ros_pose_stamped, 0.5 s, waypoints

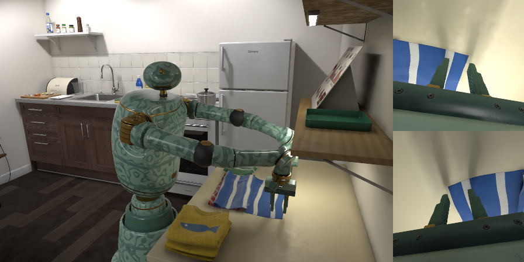R 671 -148 796, -2 0 -100, -100 1 2, 36. L 673 143 795, 1 1 -100, 100 -1 1, 36. Base. Camera 728 -1173 1392, -34 90 -27, 94 35 -2
right_pose: {position: {x: 0.6715, y: -0.1478, z: 0.7956}, orientation: {x: 0.705, y: -0.709, z: -0.005, w: 0.006}}
right_gripper: {position: 0.0360}
left_pose: {position: {x: 0.6731, y: 0.1433, z: 0.7953}, orientation: {x: -0.710, y: -0.704, z: -0.007, w: 0.002}}
left_gripper: {position: 0.0360}
base: {forward: 0.0000, left: 0.0000, turn_left: 0.000}

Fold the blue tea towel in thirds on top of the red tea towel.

right_pose: {position: {x: 0.6726, y: -0.1478, z: 0.7946}, orientation: {x: 0.706, y: -0.709, z: -0.001, w: 0.002}}
left_pose: {position: {x: 0.6731, y: 0.1434, z: 0.7952}, orientation: {x: -0.710, y: -0.704, z: -0.007, w: 0.002}}
base: {forward: 0.0000, left: 0.0001, turn_left: 0.000}
